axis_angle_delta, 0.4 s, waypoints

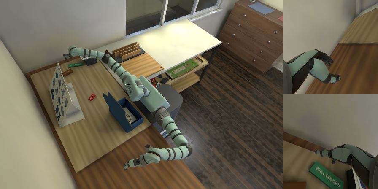R 514 -760 895, 26 -8 -96, -30 -95 -1, 26, tips 59 37 95, 15 101 98, 4 49 91. L 600 397 932, 20 -7 -98, -92 34 -21, 40, tips 13 -13 105, 18 -66 105, 4 -65 105. Base. Camera 791 614 2050, -42 -45 -79, -80 59 9

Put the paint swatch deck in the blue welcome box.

right position: 0.0 0.0 0.0; gripper: 5.9; thumb: -4.4 -4.7 0.8; index: -0.2 -1.2 0.6; middle: 0.2 -1.2 -2.9
left gripper: 4.0; thumb: 0.0 0.0 0.0; index: 0.0 0.1 0.0; middle: 0.0 0.0 0.0
base: 0.0 0.0 0.0
